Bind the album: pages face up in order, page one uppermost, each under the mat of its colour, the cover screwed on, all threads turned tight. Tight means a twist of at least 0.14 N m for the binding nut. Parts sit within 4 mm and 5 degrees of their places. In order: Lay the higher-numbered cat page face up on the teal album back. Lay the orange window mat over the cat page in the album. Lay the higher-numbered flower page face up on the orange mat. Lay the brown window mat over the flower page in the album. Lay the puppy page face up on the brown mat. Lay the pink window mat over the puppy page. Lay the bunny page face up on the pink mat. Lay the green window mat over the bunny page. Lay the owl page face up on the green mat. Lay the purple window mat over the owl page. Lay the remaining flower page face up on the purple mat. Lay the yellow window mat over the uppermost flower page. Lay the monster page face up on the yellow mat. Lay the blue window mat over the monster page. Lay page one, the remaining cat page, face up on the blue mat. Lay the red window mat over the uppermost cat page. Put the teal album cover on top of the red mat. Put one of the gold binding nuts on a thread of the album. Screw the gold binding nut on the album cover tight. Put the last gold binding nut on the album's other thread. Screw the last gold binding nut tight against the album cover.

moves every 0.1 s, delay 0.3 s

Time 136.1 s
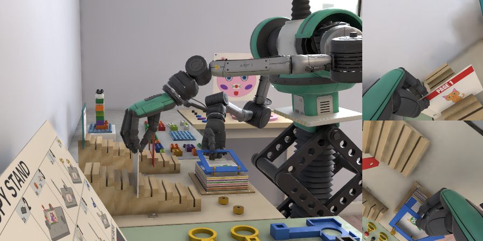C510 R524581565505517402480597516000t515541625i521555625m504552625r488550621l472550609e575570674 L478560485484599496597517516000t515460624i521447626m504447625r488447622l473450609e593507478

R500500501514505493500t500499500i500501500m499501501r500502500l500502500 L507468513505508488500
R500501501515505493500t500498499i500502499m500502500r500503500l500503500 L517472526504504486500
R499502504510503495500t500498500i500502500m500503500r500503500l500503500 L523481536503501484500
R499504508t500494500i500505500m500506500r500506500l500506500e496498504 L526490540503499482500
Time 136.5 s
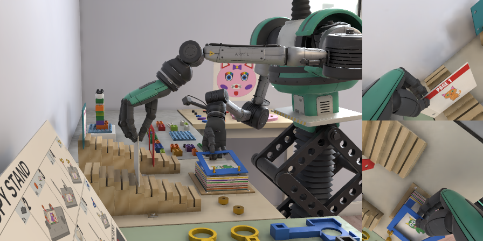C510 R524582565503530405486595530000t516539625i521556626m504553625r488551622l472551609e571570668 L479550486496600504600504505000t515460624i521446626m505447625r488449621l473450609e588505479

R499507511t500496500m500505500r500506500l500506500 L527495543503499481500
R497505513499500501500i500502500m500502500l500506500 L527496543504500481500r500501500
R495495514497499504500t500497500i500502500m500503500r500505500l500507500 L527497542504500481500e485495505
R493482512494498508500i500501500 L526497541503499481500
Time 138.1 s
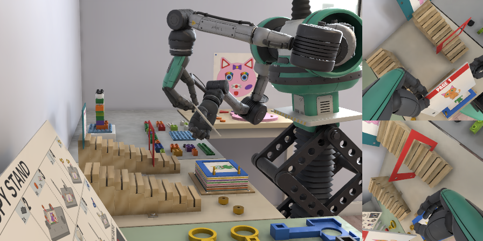C510 R513560571501506400443582505015t515532625i521562625m504562626r488562622l472564609e573566684 L509541530559579516580440500000t515460624i521446626m505447624r488449622l473450609e574502484

R493486498492498511500 L500500500
R495490499495498507500
R498494499497499504500 L500500500
hold
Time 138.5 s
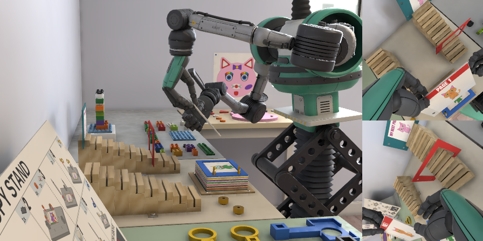C510 R510552570505493400427568491015t515532625i521562625m504562626r488562622l472564609e572565686 L509541530559579516580440499000t515460624i521446626m505447624r488449622l473450609e574502484

hold
hold
hold
R502496496503500499500
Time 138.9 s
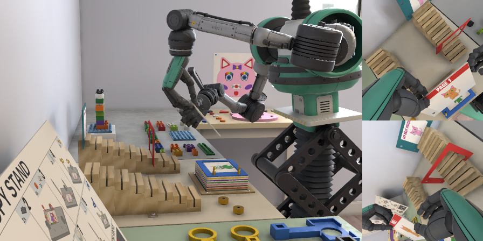C510 R509549569507490401424564488015t515532625i521562625m504562626r488562622l472564609e571565686 L509541530559579516580440499000t515460624i521446626m505447624r488449622l473450609e574502484

R503493491505501499500
R503493486
R502496484502501500500t500504500i500498500m500496500r500497500l500497500
R501498486t500507500i500495500m500494500r500495500l500495500 Lt500483494m500503499
R501499490m500494500l500495500
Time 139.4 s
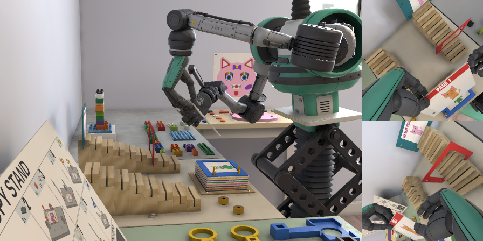C510 R510548567506494400424565491015t515532625i521562625m504562626r488562622l472564609e570566681 L509541530559579516580440499000t515460624i521446626m505447624r488449622l473450609e574502484

R501500495t500506500i500495500m500494500r500495500l500495500
Rt500505500i500495500m500494500r500495500l500495500
Ri500495500m500498500r500495500l500495500
Rt500503499i500497500m501498499r500494500l500495500 Lt500488495i500508497m500502499
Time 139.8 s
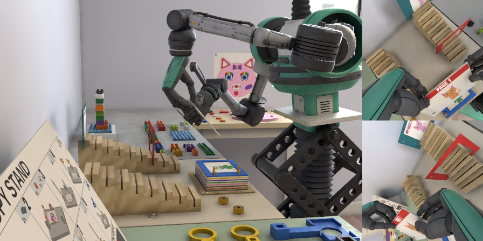C510 R510547561506495400425565492004t515538625i521557625m504556626r488558622l472559609e570568676 L509541530559579516580440499000t515460625i521446626m505447625r488449622l473450609e574502484

R500499500t500510497i499497499m501496498r500494500l500495500 L500499500t500496499i500503499m500501500
Rt501517494i499494497m501495497r500498499 L499498500t500501500i500499500m500499500r500499500
Rt502521492i499492496m500494497r500497499 L497496500t500501500i499499500r500498500l500498500
L495493499t500502500i499499500m500498500r500497500l500497500
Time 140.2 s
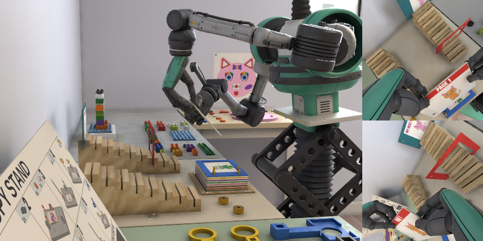C510 R510547561505495400424565492000t515539625i521554626m504553626r488552622l472553609e570568676 L509541530559579516580440499000t515460625i522446626m504447625r488449622l473450609e574502484

R502502501501500497500i499489496r500498499l500499500 L491489500499500501500t500502500i500498500m500497500r500497500l500496500
R504505501502500494500t501518493r501497499e499500501 L487487502499499503500t500505500i500494500m500494500r500493500l500493500
R508510502503501489500e502501500 L485494511497498509500t500506500i500493499m500494500r500492500l500489500
R511515502504502485500 L484504521496498514500i500496499
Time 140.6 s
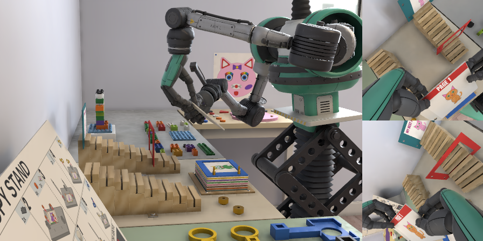C510 R510547561505495400425565493000t516541625i521555626m504553626r487550622l472550609e570568676 L507539530559579516580440499003t515462625i521444626m504445625r488447622l473448609e572501485

R513517502505502483500 L486510527495498516500l500494500
R513517503505501482500 L488513527495497517500
R513517503505501481500 L488514527495497517500i500501500e498502501
R513518502505501482500 L488515527495497517500
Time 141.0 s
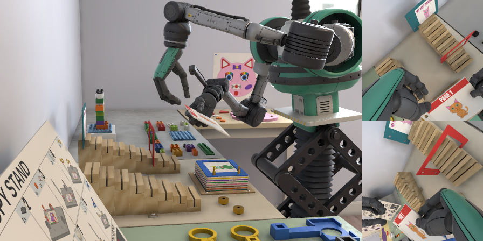C510 R514553562503499400438578497000t516541625i520555626m504552625r488549622l472549609e572569675 L500538536546588514588453504015t515468625i521438625m504439625r488439622l473437609e570501487

R513518502505501482500 L488514528495497517500
R512519502505501482500 L489514528495497517500t500499499
R511521502505501484500 L489515527495497517500
R509523502504501487500e504500500 L488515527495498517500
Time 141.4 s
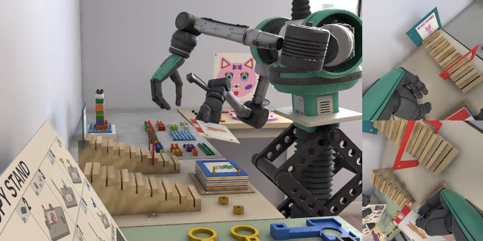C510 R519561563501505400461592504000t516541625i520555626m504552625r488549622l472549609e574570673 L494545547523597508597477511015t515469625i521439625m504439625r488438622l473436609e568503488

R506521501502501491500e504499503 L487515526496498517500
R503517501501500496500 L487515524496497515500
R501510501 L487515517497498511500
R500503500 L487513509498499508500
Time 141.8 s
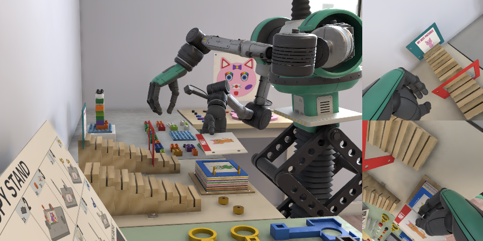C510 R524570564501511401483598511000t516541625i520555626m504552625r488549622l472549609e576570672 L487551559498600501599502515014t516468624i521439625m504439625r488438622l473436609e562507493

L492508503
hold
Rt500518493i500488495m501496499r500499499
hold
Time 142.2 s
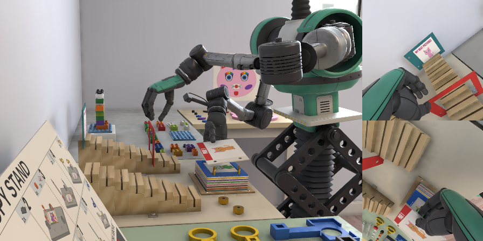C510 R524574564502511401485598511000t516541625i520555626m504552625r488549622l472549609e577570673 L482557565483598496597517517014t516468624i521439625m504439625r488438622l473436609e558512497

R500500500 L500501500
R500502500499500503500 L499504500
R500504500499500506500 L499508500
R500504501499499506500 L499511500
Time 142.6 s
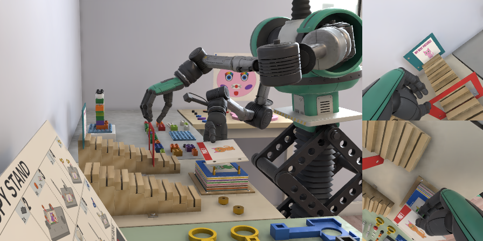C510 R524574564502511401485598511000t516541625i521555626m504552626r488550622l472549609e577570673 L481557565483598496597518517014t516468624i521439625m504439625r488438622l473436609e558512497

R499505501499499505500 L499512500t499499500i500503500m500502500r500503500l500503500
R500506501499500503500 L499512500t499497500i500505500m500504500r500505500l500505500
R500507500 L499510500i500505500m500504500r500505500l500505500
R500505499503500501500 L500506500t500497500i500506500m500504500r500505500l500505500
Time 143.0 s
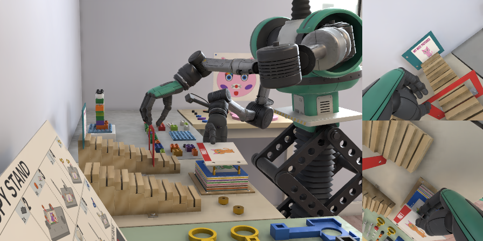C510 R524575564502510401477597510000t516541625i521555626m504552626r488550622l472549609e578570675 L481561565483598496597518517014t516468624i521439625m504439625r488438622l473436609e558514497

R500502498506500501500 Lt500497500i500505500m500504500r500505500l500505500
R501500498506500501500 Lt500497500i500505499m500504500r500505500l500505500
R500500499505500501500 Lt500497500m500505500
R500499500503500501500 Lt500498500m499500500r500505500l500505500
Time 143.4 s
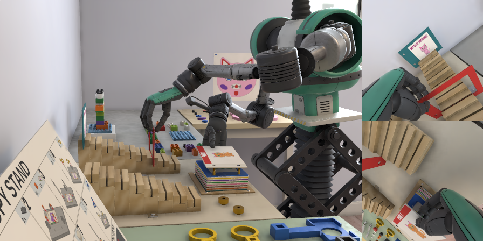C510 R524578564501513401475596512000t516541625i521555626m504552626r488550622l472549609e578570674 L481565565483598496597518517005t515464624i521445626m504444625r488445622l472443609e558515498

R500499500 Lt501492497i499505498m500500499r500502499
Lt502485494i499508497m500502498r500503499
Lt502483493i499508497r500504498
Lt502484494i500509497m500503499r501504498
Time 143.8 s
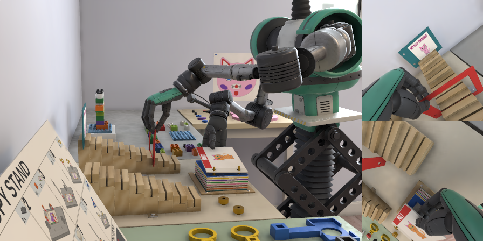C510 R524579564501519402474595518000t516541625i521555626m504552626r488550622l472549609e577570673 L481565565483598496597518517001t515464625i521448625m504447625r487449623l472448609e558515498

Lt502485495
R501500500
hold
hold
hold
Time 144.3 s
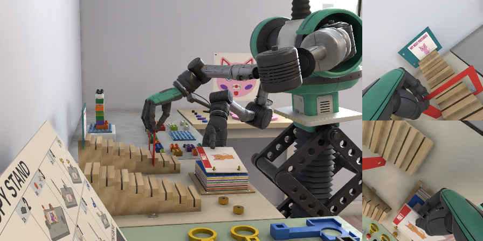C510 R524578564501519402474595518000t516541625i521555626m504552626r488550622l472549609e577570673 L481565565483598496597518517000t515462624i522449625m504448624r488449622l472450609e558515498

R500500500501500498500 L500494499500502498500
R500501500503501496500t499513495i500492497m500497498r500499500 L499486499501505496500t501486495i498508497m500502499r500503499e501488496
R500502500505502495500t500504498i500497499m500499499r500499500 L499474499502508493500e501482494
R500502501507502494500t500499500i500501500m500501500r500501500l500501500 L501465498503510491500t501487495e502480494
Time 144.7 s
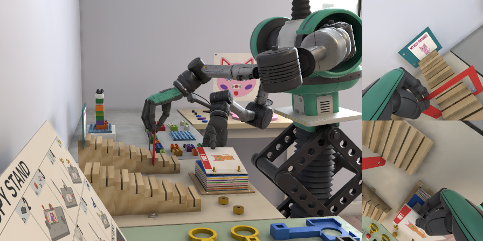C510 R524579564501519402474595518000t516541625i521555626m504552626r488550622l472549609e577570672 L481565565483599497597517516000t515462624i522449625m504448624r488449622l472450609e558514497

R500502501509502494500t500499500m500501500l500502500 L508463489503507488500e507480490
R500501501510502493500t500499500i500502500m500502500r500502500l500503500 L515467479503502486500m500501499
R500503501511502493500t500498500i500503500m500503500r500503500l500503500 L521479471503500484500
R499502502510502494500t500495500i500505500m500507500r500505500l499507500 L523488468503500482500
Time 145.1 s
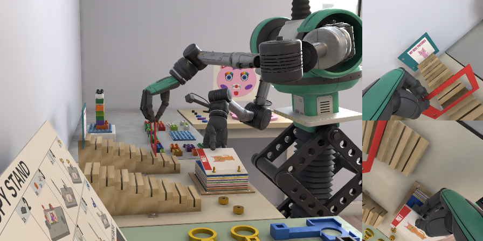C510 R524580564501527404482595526001t516539625i521556626m504553626r488550622l472550609e574570668 L481553564494600501600506505000t515462624i521448626m504448624r487450622l472450609e560506494

R499504505507502496500m500505500r500508499l500507500 L524493467504500481500
R498506508i500501500r500506500l500506500 L524493467504500481500
R498507511i500499500l501505500 L524493467503500481500
R497505513499500501500i500500499m500501500r500502500l500504500 L523494467503500481500
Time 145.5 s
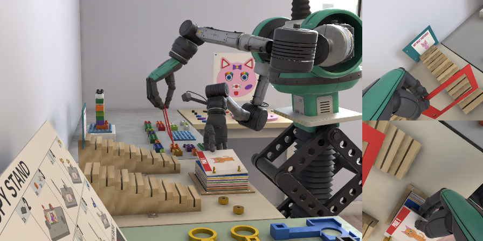C510 R524581565501540408492591540009t516535625i521560626m504558626r488555622l472556609e570570663 L491545552518598506598482504000t515462624i520448626m504448624r487450622l472450609e567502489

R496495513497499504500t499498500i500501500m500503500r500502500l500504500 L522496469503500482500e511494494
R494484513494498508500t499498499r500502500 L520497473503500484500
R492477509492497511500 L515497480502500488500
R491478504491496513500e501497517 L510498487501500492500
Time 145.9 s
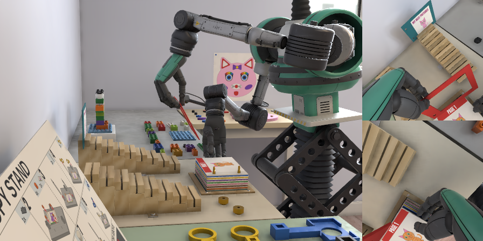C510 R523584570500541409492591541012t516533625i521560625m504560626r488561622l472562609e572570668 L502542538544589511590456503000t515462624i520448626m504448624r487450622l472450609e573501485

R491479500490496515500e501497516 L505499493500500496500t500488496
R491479498489496515500
R491479498489497515500 L500500500
R491479499489497515500
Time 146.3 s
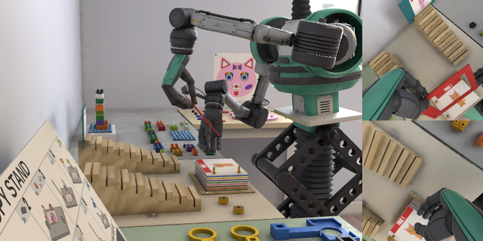C510 R519574572499530405474592529015t515532624i521561626m504562626r488562622l472564609e572569675 L509540530557581514582442501000t515462624i520448626m504448624r487450622l472450609e575500484

R492480499489497515500
R491480499490497515500
R491480498490496515500
R491480498490496514500
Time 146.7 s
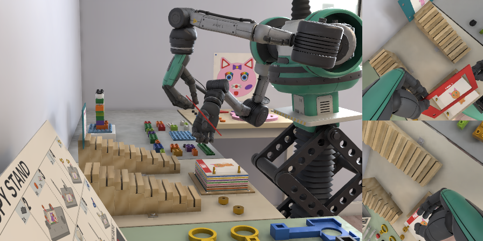C510 R515565572499514401453587513015t515532624i521561626m504562626r488562622l472564609e574568680 L509540530557581514581442501000t515462624i520448626m504448624r487450622l472450609e575500484

R491481498490497514500
R492482499490497513500
R493486499492498510500
R495490499495499507500
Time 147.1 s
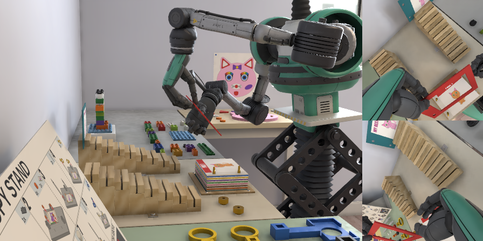C510 R511555571503500400434575498015t515532624i521561626m504562626r488562622l472564609e574567683 L509540530557581514581442501000t515462624i520448626m504448624r487450622l472450609e575500484

R498495499497499504500m500499500
hold
hold
R505497496501502499500
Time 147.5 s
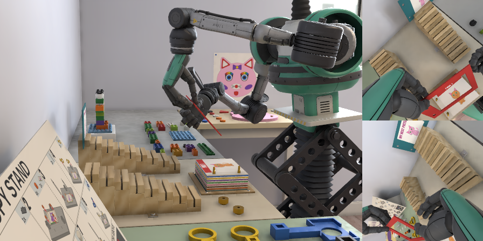C510 R509550570507491401425565489015t515532624i521561626m504562626r488562622l472564609e573566685 L509540530557581514581442501000t515462624i520448626m504448624r487450622l472450609e575500484

R509494491501504499500e508507485 Lt500487495m501500500
R508494486501504499500
R504496483t500502501i500496500m500496500r500497500l500497500
R502498485t500504501i500494500m500494500r500495500l500495500
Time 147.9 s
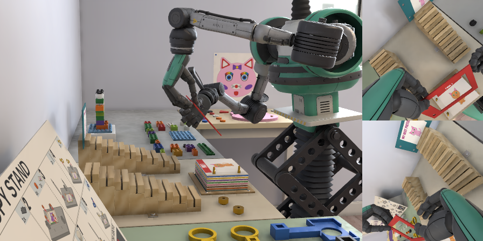C510 R510549569505491401425565490015t515532624i521561626m504561626r488562622l472564609e575567682 L508540530557581514581442501000t515462624i520448626m504448624r487450622l472450609e575500484

R501499489t500505500i500494499m500494499r500494500l500494500
Rt500507499i500493499m500494499r500494500l500494500
Rt500506500i500494500m500495500r500494500l500494500
Rt500505500m500496500r500495500l500495500
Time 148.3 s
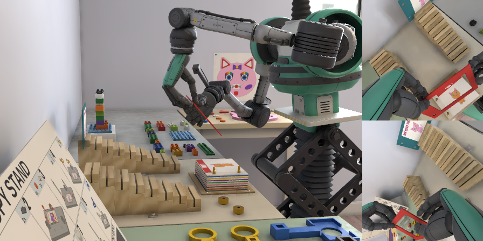C510 R512548563503491400425565492008t515534625i521557626m504557626r488558622l472560609e575569675 L509540530557581514581442501000t515462624i520448626m505448624r487450622l472450609e575500484

Rt500503499i500499499m500500499r500495500l500495500 Lt500491497i500507497
Rt501508496i499497497m500499498 L500499500t500497499i500502499r500501500
Rt502514494i499494496m500498498r500497499 L499498500t500501500i500499500m500499500r500499500l500499500
Rr500497499 L497496499t500501500i500499500m500498500r500498500l500498500
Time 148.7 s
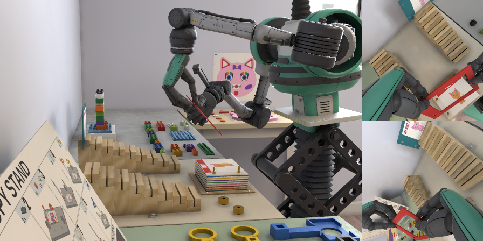C510 R512548562503492400425565492000t515538625i521552626m504552626r487552622l472553609e575569675 L509540530557581514581442501000t515462624i520448626m505447624r487450622l472450609e575500484

R500500500i500492497m500497499l500499500 L495493499t500502500i500499500m500497500r500497500l500497500
R501502500501500498500t501512496 L491488499t500502500i500498500m500497500r500497500l500497500
R503505501502500495500 L485485500499500502500t500505500i500492500m500495500r500493500l500495500
R507510502504500490500i499491497 L473489506498500507500m500495501r500492500l500489500
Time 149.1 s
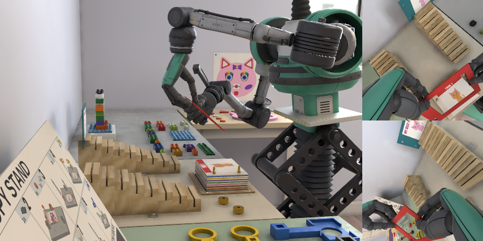C510 R512548562503492400425565492000t515540624i521554625m504552624r487550622l472551609e575569675 L508539530557581514581442501003t515464624i521446626m505446624r487449622l472449609e574500485

R510514503505501485500 L462494513498500513500t500502500m500496501r500492500
R511517503506500482500 L457499517497499516500m499497501r500496500
R511517503506500482500 L456502518497499517500
R511517502507500482500e498500496 L456504519496499518500i500500499e484499512
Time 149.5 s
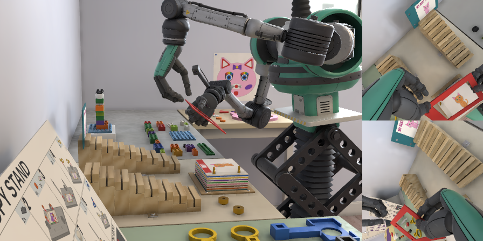C510 R514551562502495400432573495000t515540624i522553625m504552624r487549622l472550609e577570673 L498535531552585512585448502014t515468624i521439626m505441625r487441622l472440609e567498489

R511517502507500482500 L457504519496499519500e485499512
R511517502506500482500 L457504519497500519500e485502513
R511519502506500482500 L456505519497500518500
R510521502506500484500 L456505519497499518500
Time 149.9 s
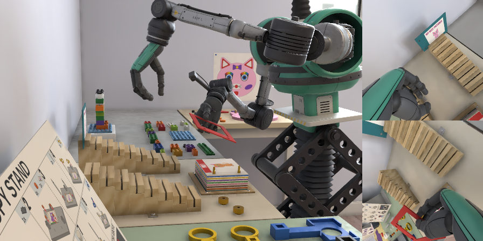C510 R518559563501504400455589503000t515539624i521553625m504552624r487549622l472550609e577570671 L479536538529595508595470505015t515468624i521438625m504438625r487438622l472436609e559498494

R508523502505500487500 L456506519497499518500
R505521502503500492500 L456505519497499519500
R502517501 L456505518496499519500
R500510500 L458506517497499518500e483505522
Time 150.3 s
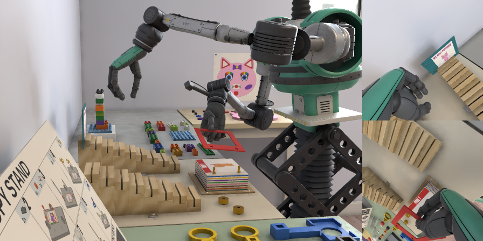C510 R523568564502512401478597511000t515539624i521553625m504552624r487549622l472550609e578571669 L459538546504600504600496506015t515468624i521438625m504438625r487438622l472436609e552501502

Rt500512495r501498499 L461506516497500516500
L469508511498500512500
L478509506499500507500
L488507501
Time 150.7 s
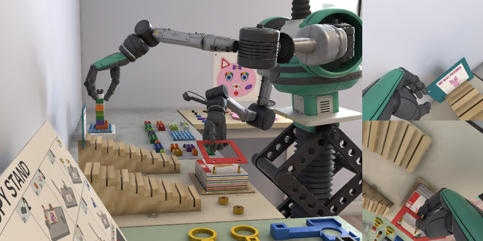C510 R524574564503513401483598513000t515539624i521553625m504552624r487549622l472550609e579571670 L440540553479598499598521507015t515468624i521438625m504438625r487438622l472436609e545503511

hold
hold
hold
R500505501499499498500 L499505500
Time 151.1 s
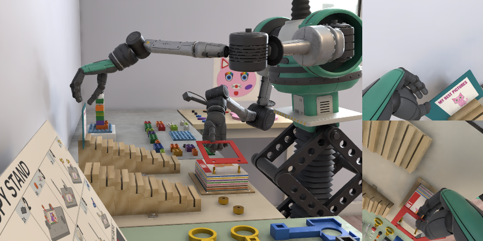C510 R524574564503513401483598513000t515539624i521553625m504551624r488549622l472550609e579571670 L431543555471596497596529506015t515468624i521438625m504438625r487438622l472436609e542505516

R500510501498499497500 L498510500500499501500
R500510500 L498513501
R500507500500500500500 L499513500t500498500i500501500m500503500r500503500l500503500
R501504500502500501500 L500511499t500496500i500504500m500505500r500505500l500505500
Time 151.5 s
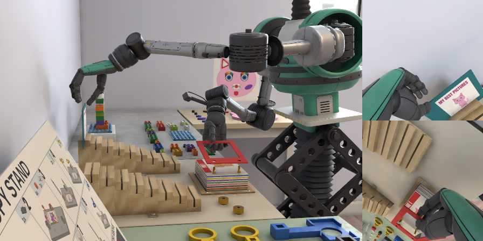C510 R524576565504513401485598512000t515539624i521553625m504551624r488549622l472550609e580571670 L431545555471596497595529506015t515468624i521438625m504438625r487438622l472436609e542506516

R501502499505500501500 L499509499m500505500r500505500l500505500
R500499498506500501500 L499506500t500496500i500504500m500505500r500505500l500505500
R500499499505500501500 Lt500496500i500504500m500505500r500505500l500505500
R500499500503500501500 Li500504500m500505500r500505500l500505500
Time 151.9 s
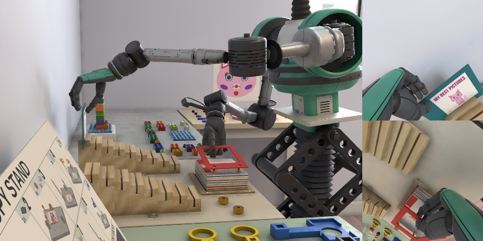C510 R524579565504514401485598513000t515539624i521553625m504551624r488549622l472550609e579571670 L430550555470595497595530507009t515465624i521440625m504442625r487442622l472440609e542508517

L501500500t500496500i500504500m500504500r500504500
Lt500501500i500505500m500501499
Lt500498499i500501500m500502499r500503500l501502500
R500500499501500499500t499509497i499494497m500499499 L500499500t501492498i500502499m501503499r500504500l501504500
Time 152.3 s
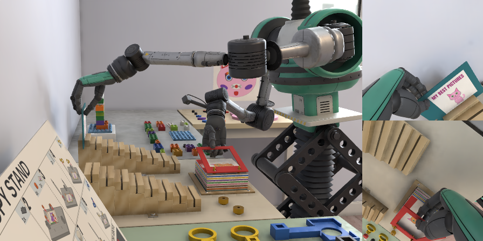C510 R524579564504520402483597519000t515539624i521553625m504551624r488549622l472550609e578571669 L430551555470595497595530507001t515462624i521445625m504447626r487448622l472446609e542509517

R500502500506501498500t500503499i500498499m500499500r500499500 L500490500t501485495i500504497m501504498
R500503501511503496500t500499500i500501500m500501500r500501500l500501500 L500477500t502482493i499508496m501505497r501504498l500502500
R500503502514504495500t500499500i500501500m500501500r500502500l500502500 L501461500e499481498
R500503503515504494500t500498500i500502500m500502500r500503500l500503500 L505452499501500499500m500506497r501506497e500476496
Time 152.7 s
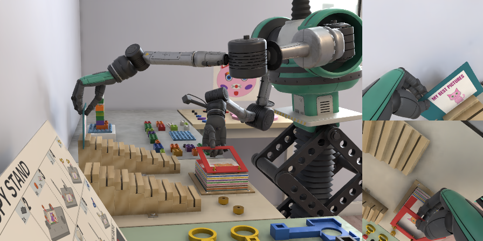C510 R524579564504522402484597521000t515539624i521553625m504551624r488549622l472550609e577571667 L430551555470595497595530507000t515462625i521446625m504448626r487450623l473449609e542508517

R500503505510502496500t500498500i500502500m500503500r500503500l500503500 L520460494502501493500t501484494i500509497m500505498r500502499
R499504508t500497500i500503500m500503500r500503500l500503500 L536477488502501487500
R498506511t500499500 L545492484503501483500t500484494m500504499
R498505513499500501500i500502500m500502500l500502500 L549502483504501482500
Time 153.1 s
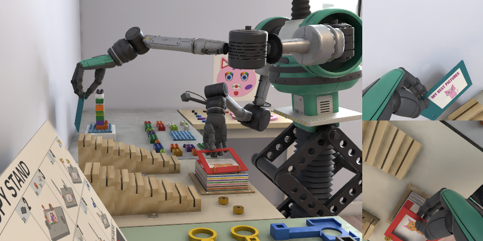C510 R524581565501540408493592540003t515536624i521555625m504553624r487552622l472552609e572570662 L432534555472596498596528507000t516460624i520446625m504449625r487453621l472451609e543500514

R496495514497499504500t500498500i500504500m500505500r500507500l500506500e502499518 L551508483504501481500
R494484515495498508500i500504500m500505501r500508499l501506500 L551509483503501481500e521497476
R492479513492497511500m500504501l500506500 L550508483503501481500
R493480509490497514500r500503500l500505500 L550508483504500481500
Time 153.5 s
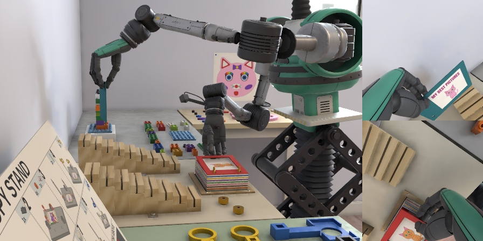C510 R523583570501540408493591540007t515535624i521558625m504556624r487554622l472555609e573570667 L452532548495600503600505507000t516460624i521446625m504449625r487453621l472451609e551499503

R493480506490497515500t500499500 L550510483504500481500
R494480504490496515500 L549510482504501481500
R493481503489496515500 L549509482504501481500
R492481501489497515500 L549510482504501481500
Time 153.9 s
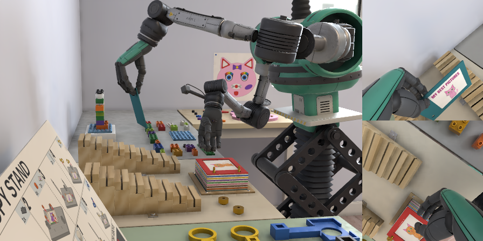C510 R520574575499529404475592528013t515533624i521561625m504561625r487562622l473563609e576569676 L474535541521597508597478506000t516460624i521446625m504449625r487453621l472451609e560499494

R491480499489497515500 L546510484503501482500e522501486
R490479497489497516500 L540508486503500484500
R490480495490497515500 L531506489503500488500
R490480492490496515500 L521505493502500492500
